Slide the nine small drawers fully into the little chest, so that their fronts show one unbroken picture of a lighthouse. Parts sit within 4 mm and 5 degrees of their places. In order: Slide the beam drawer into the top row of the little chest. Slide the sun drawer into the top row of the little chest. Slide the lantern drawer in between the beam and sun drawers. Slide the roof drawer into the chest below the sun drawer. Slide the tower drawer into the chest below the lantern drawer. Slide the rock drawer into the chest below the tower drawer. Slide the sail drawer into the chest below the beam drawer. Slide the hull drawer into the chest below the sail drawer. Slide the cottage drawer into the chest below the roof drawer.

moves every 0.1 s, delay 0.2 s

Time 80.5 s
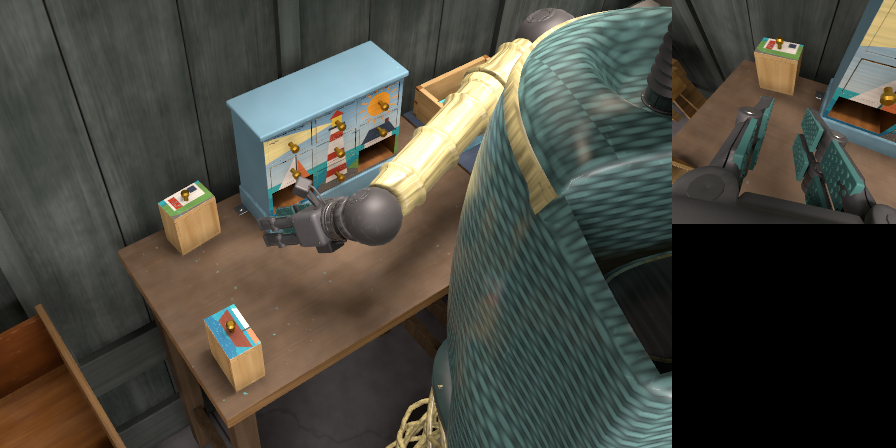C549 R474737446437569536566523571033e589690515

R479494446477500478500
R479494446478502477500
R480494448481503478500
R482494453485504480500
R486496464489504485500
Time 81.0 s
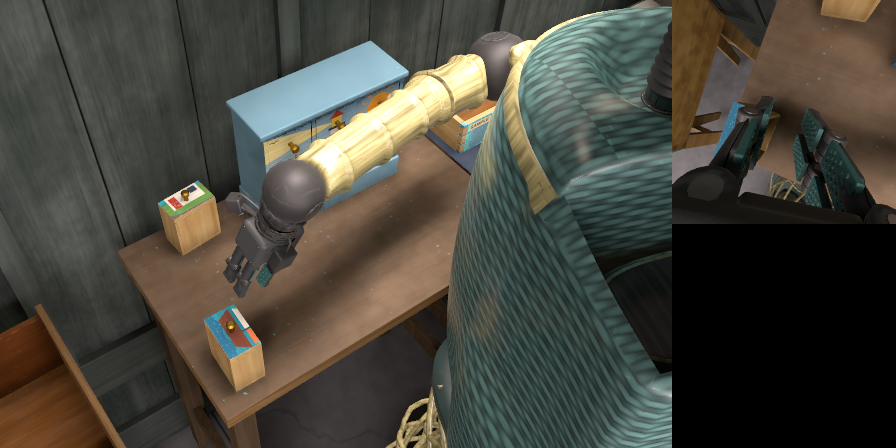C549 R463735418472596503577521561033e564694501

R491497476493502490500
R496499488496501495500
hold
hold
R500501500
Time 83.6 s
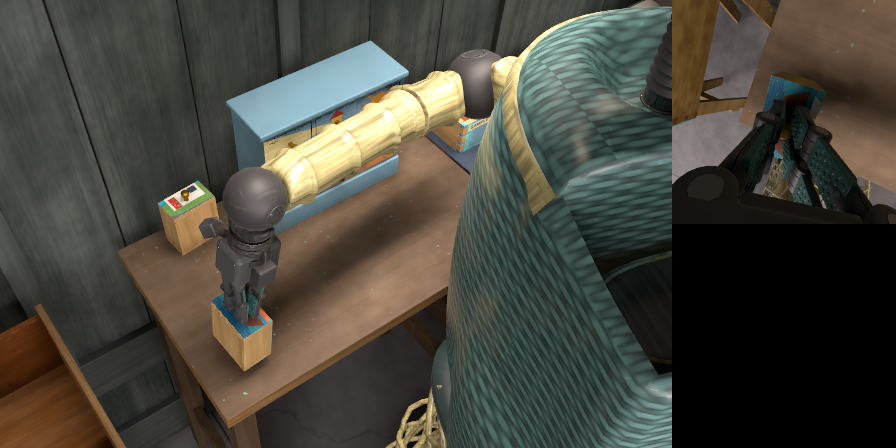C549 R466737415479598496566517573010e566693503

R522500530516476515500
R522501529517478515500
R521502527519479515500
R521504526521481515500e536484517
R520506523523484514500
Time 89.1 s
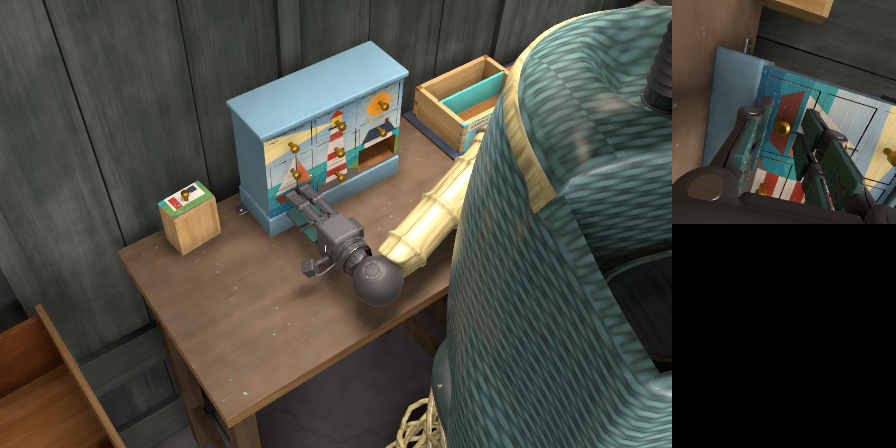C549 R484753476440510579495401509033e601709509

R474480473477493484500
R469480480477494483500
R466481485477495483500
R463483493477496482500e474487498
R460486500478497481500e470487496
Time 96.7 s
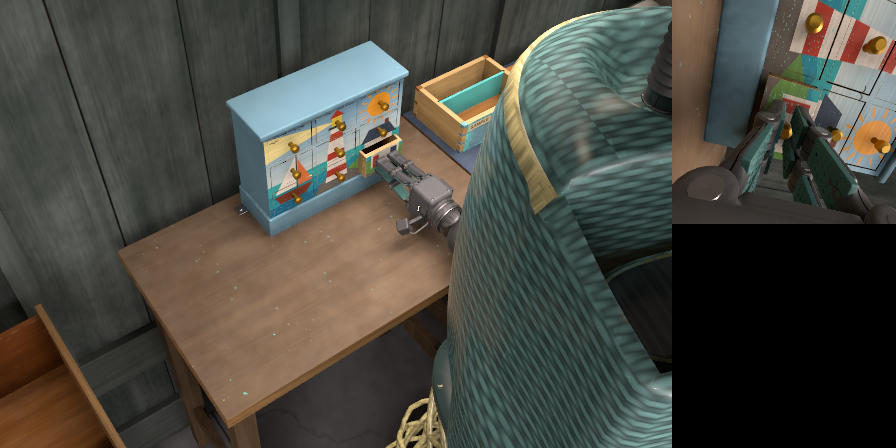C549 R526754507439496579502400497010e664712506

R496499504
hold
R498499503
hold
R498499503500499500523
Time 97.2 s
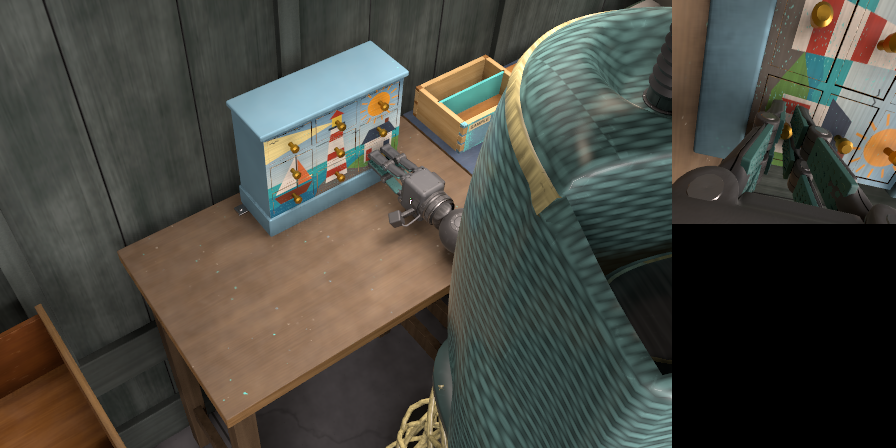C549 R523754511439496579502400497010e661710507

hold
hold
hold
hold
hold
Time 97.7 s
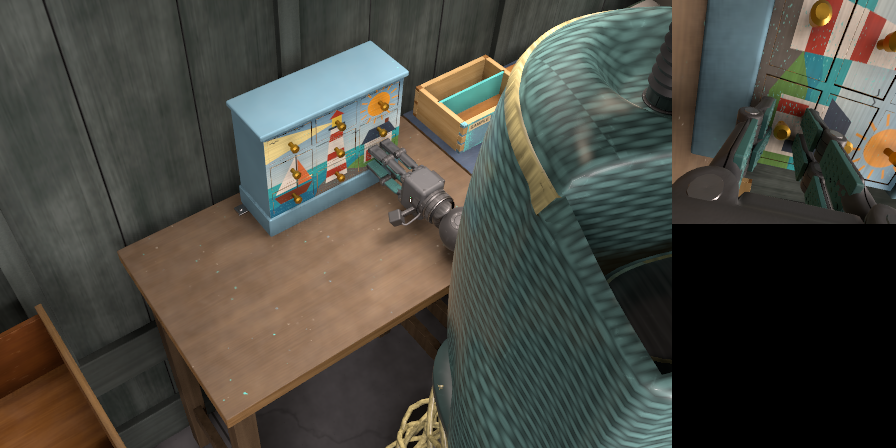C549 R523754511438496579502400497032e661710508

R503500495
R508500487500500500540
R516498477500500500540e513506492
R522494469500500500540e517506490
R525487465500500501540e519504491
R524480465500500501531e518501492
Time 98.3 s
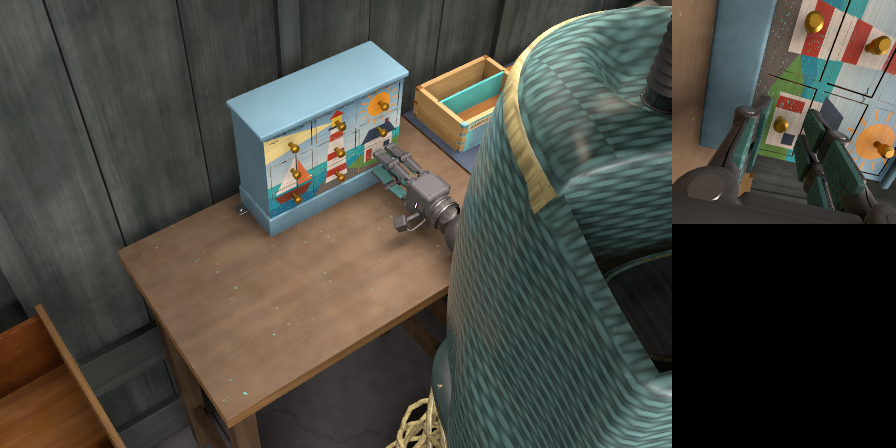C549 R528754504439497579502400497056e666711505

R519476472e515498495
R514475479e511496498
R509481487e507497499
R504488493e504498500
R501494497501500500500
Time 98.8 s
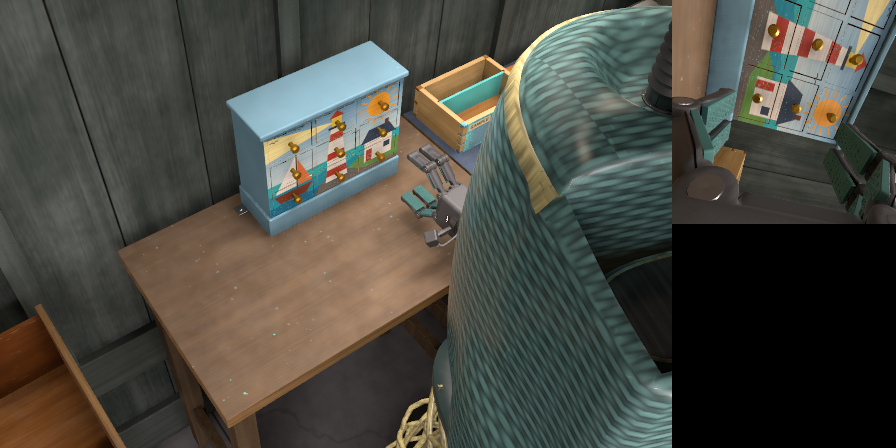C549 R539742489438497579503400498100e673710503

hold
hold
hold
R500500500
hold
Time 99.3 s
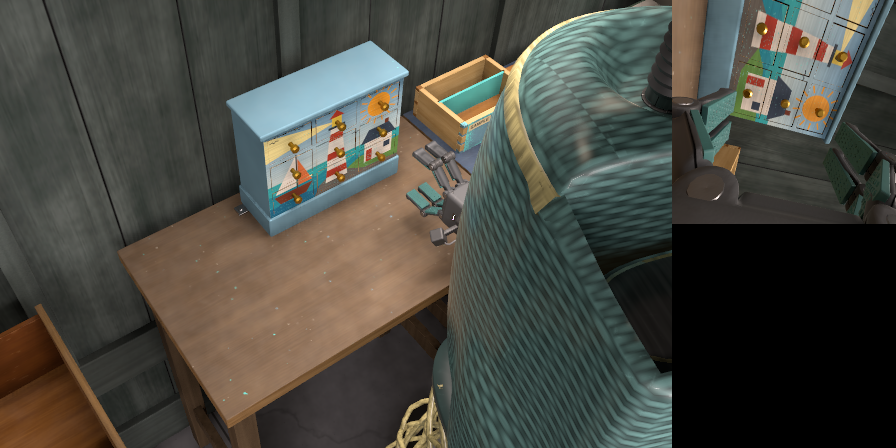C549 R539740488438496579503400497100e674710503

hold
hold
hold
hold
hold
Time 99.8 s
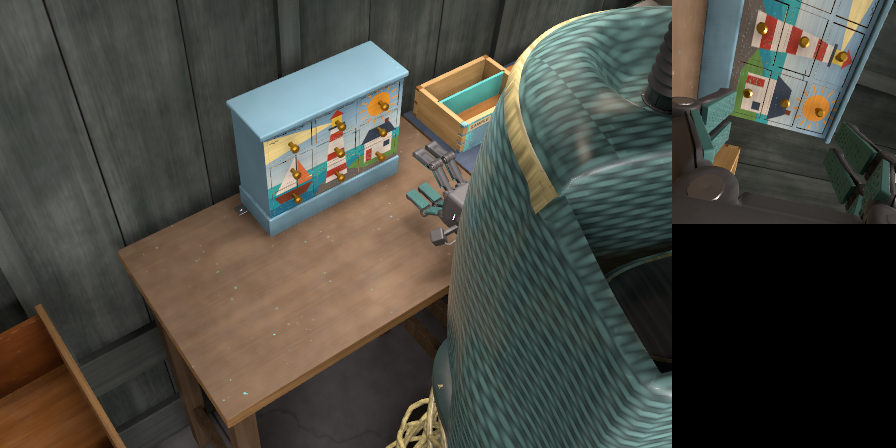C549 R539740488438496579503400497100e674710503

done
